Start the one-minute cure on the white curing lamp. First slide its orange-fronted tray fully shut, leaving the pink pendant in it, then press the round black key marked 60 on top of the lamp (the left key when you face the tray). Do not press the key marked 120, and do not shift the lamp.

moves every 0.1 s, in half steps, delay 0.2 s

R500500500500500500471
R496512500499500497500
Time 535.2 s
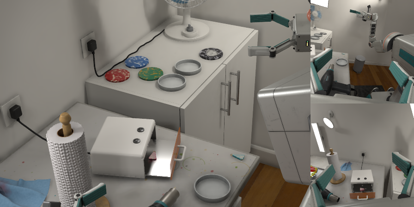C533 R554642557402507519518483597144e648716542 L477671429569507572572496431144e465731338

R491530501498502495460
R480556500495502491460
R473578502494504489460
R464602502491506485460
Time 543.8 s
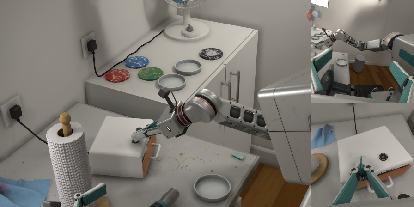C533 R472727561422557527533500595000e601724544 L477671429569507572572496431144e465731338

hold
R505486498
R513464495499500497540
R533438488499500497540
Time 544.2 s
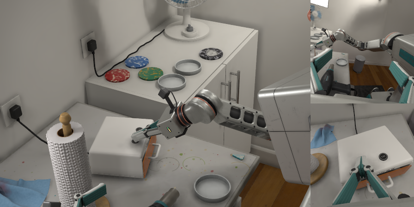C533 R472727561422556527533500595000e601724544 L477671429569507572572496431144e465731338

R553420481501500498540
R578424474499500497540
R594438468499500497540
R602450464498500495540
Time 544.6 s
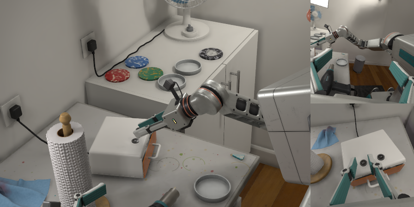C533 R480716559423557527533500594040e605718547 L477671429569507572572496431144e465731338

R599458465498500495540
R584468470498500495540
R564478477499500497540
R538488486499500497540
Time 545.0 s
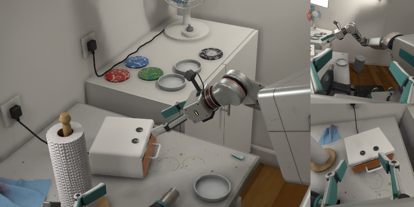C533 R496709553424559527533500594100e617712551 L477671429569507572572496431144e465731338

R518494492498500499519
hold
hold
R500500500
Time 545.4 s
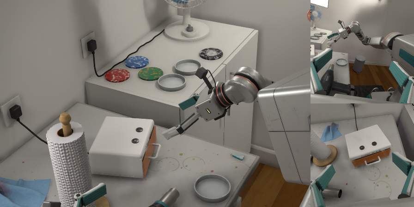C533 R501707551424560527533500594144e621710551 L477671429569507572572496431144e465731338

hold
hold
hold
hold
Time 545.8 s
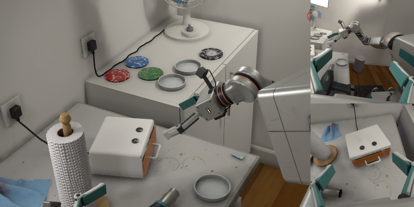C533 R501707551424560527533500594144e621710551 L477671429569507572572496431144e465731338

hold
hold
hold
hold
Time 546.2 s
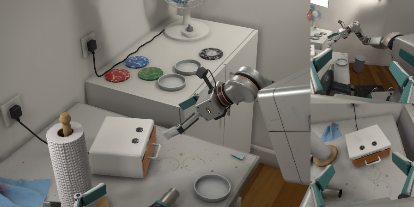C533 R501707551424560527533500594144e621710551 L477671429569507572572496431144e465731338

hold
hold
hold
hold
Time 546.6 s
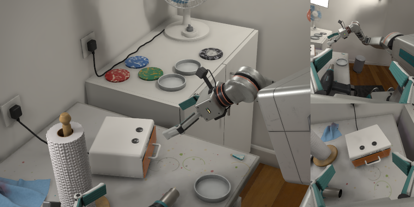C533 R501707551424560527533500594144e621710551 L477671429569507572572496431144e465731338

hold
hold
hold
hold
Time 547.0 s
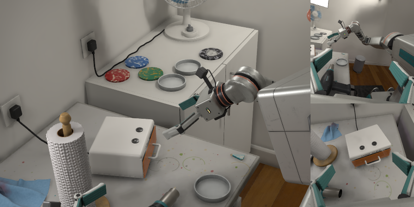C533 R501707551424560527533500594144e621710551 L477671429569507572572496431144e465731338

done
